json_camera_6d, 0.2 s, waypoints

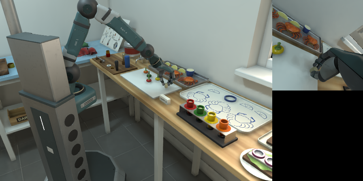R 176 -43 1256, 4 88 47, 99 -10 10, 14, tips 16 31 124, 24 59 125, 7 60 125. Base. Camera 605, -4 -88 -46
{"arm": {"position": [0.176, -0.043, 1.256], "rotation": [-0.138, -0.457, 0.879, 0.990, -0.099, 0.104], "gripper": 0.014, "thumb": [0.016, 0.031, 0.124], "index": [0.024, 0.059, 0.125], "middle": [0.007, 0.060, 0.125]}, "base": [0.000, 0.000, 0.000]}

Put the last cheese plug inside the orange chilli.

{"arm": {"position": [0.187, -0.050, 1.217], "rotation": [-0.081, -0.461, 0.884, 0.996, -0.072, 0.053], "gripper": 0.000, "thumb": [0.016, 0.035, 0.124], "index": [0.023, 0.058, 0.125], "middle": [0.007, 0.057, 0.125]}, "base": [0.000, 0.000, 0.000]}
